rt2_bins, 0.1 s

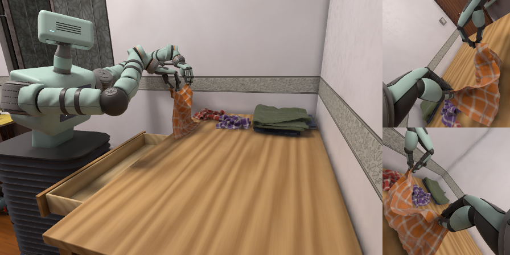R 545 131 992, 27 7 -96, 92 26 28, 0, tips 14 35 104, 18 46 106, 5 42 105. L 568 293 994, 21 -16 -96, -78 57 -26, 0, tips 12 -35 105, 18 -41 105, 3 -38 105. Base. Camera 843 -876 1160, -22 93 -31, 98 21 -4

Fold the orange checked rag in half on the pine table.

0 128 126 129 128 128 128 255 128 128 128 128 128 128 128 128 128 128 126 129 128 128 128 255 128 128 128 128 128 128 128 128 128 128 128 128
